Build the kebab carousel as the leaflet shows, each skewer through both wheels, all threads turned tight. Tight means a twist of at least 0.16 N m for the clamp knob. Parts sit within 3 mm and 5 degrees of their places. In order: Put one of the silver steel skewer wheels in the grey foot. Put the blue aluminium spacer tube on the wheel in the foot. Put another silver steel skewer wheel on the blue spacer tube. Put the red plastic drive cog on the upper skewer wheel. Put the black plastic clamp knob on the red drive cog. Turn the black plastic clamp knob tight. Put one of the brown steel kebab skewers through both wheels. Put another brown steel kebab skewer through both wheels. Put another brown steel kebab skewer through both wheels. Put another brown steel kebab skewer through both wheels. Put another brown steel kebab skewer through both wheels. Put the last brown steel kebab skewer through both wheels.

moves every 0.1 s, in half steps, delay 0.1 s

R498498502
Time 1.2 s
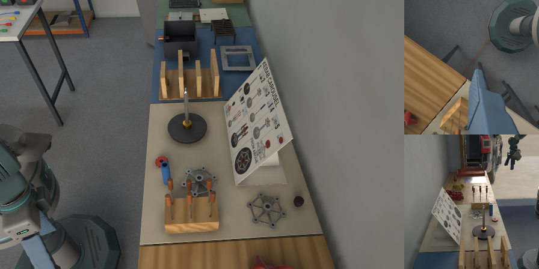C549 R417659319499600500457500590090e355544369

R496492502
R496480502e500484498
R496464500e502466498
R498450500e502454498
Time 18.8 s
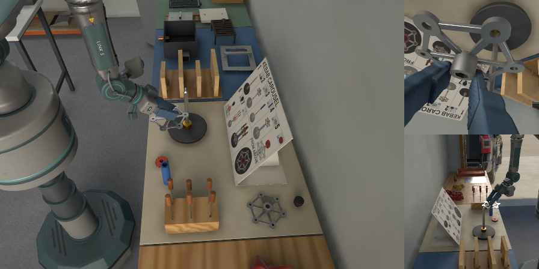C549 R474683449562571533453500588027e415542429

R529422579502480500500
R543436578500482500500
R552460573500482498500
R551486563500484498500
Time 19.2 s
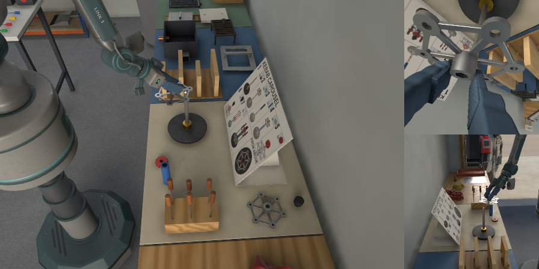C549 R481669465557571541442500581027e407536435

R537512539502488500500
R518524520502494500500
R502518504500496498500
hold
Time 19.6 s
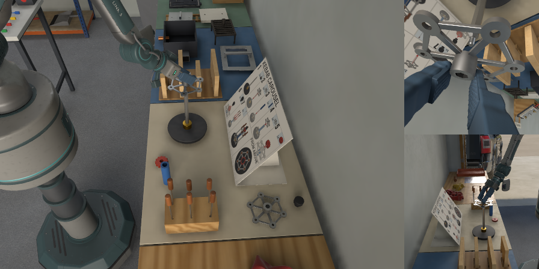C549 R488672472554571546436499577027e413540437

R496496500
hold
hold
hold
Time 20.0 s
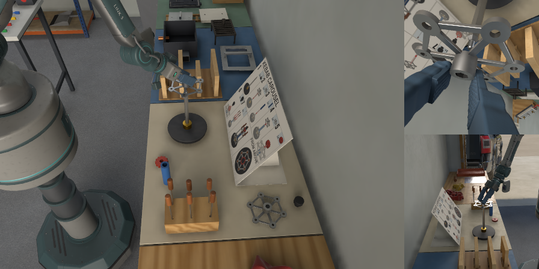C549 R488672472554571546435500576027e413540437

R496498500
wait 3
R496498500
R492502497500502500500
R492506497
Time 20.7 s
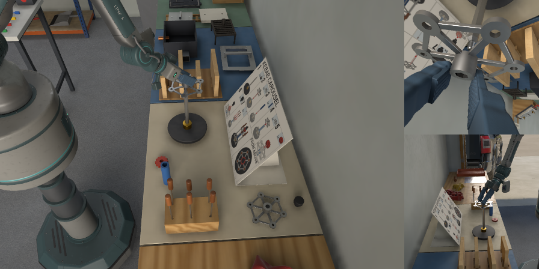C549 R487673472554571546435500576027e413541437

R494508499
R496508500
R496508500
R496506500
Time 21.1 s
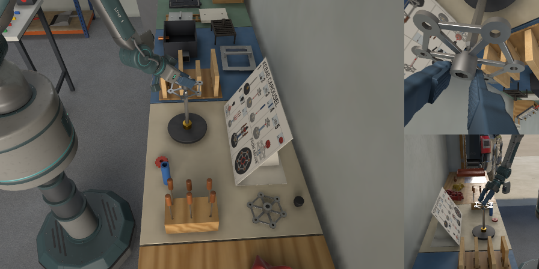C549 R487675471554571545436500577027e415542437

R496506502
R498508502
R498508500
R498508500
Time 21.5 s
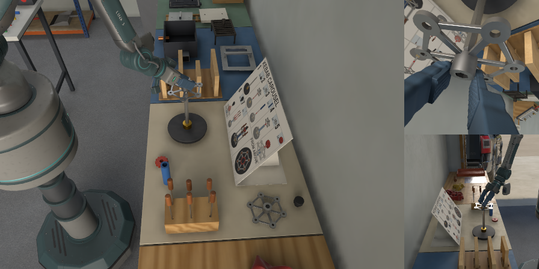C549 R487677472554571545436500577027e416544438

R496508500
R496508502
R496506500
R498506500
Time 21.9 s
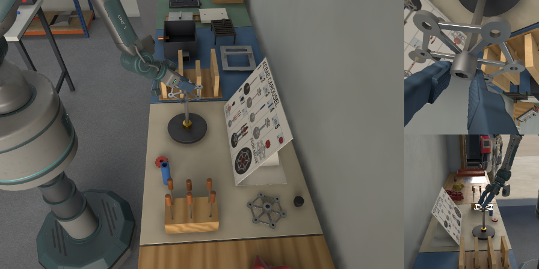C549 R487680472554571545436500577027e418545438

R496508500
R496506500
R496502500
hold
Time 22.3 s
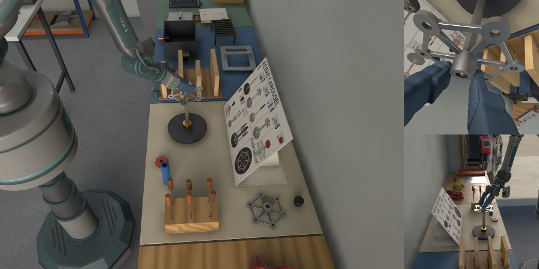C549 R487682472554571546436500577027e419547438

hold
hold
R496516500
R496536498
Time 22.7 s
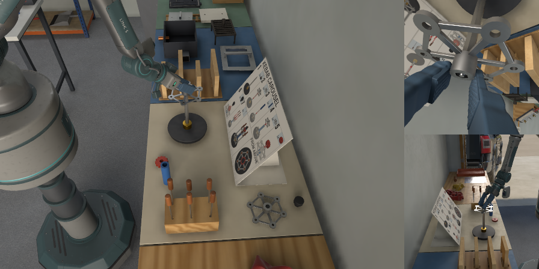C549 R487683472554570546436500577027e420547438

R496556498500500500500
R496562498
R496566498
R496566498
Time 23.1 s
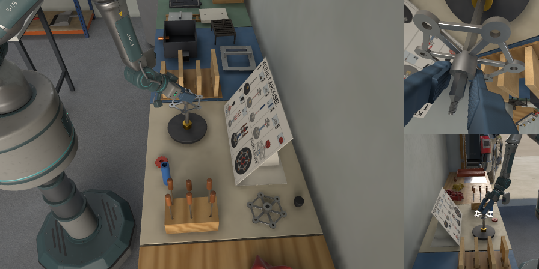C549 R487696472554570546436500576027e428558439

R496566496
R496566496
R496566496
R496566496
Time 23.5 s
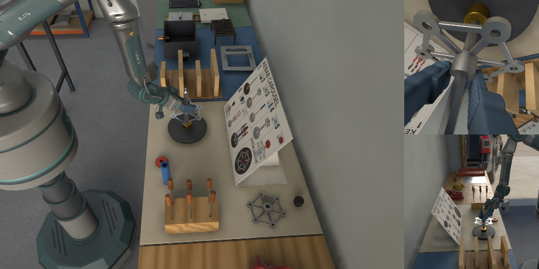C549 R487710472554570546436500576027e436571440

R496558496
R496546496
R496530496
R496520496
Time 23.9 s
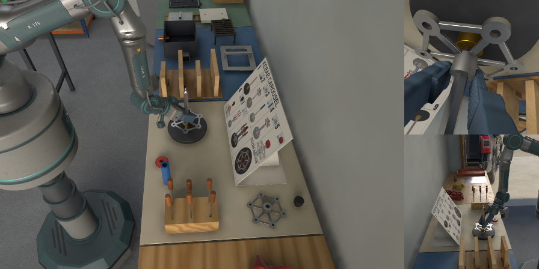C549 R487721472554570546436500576027e440581440

R496510496
hold
hold
R498496500500500500500
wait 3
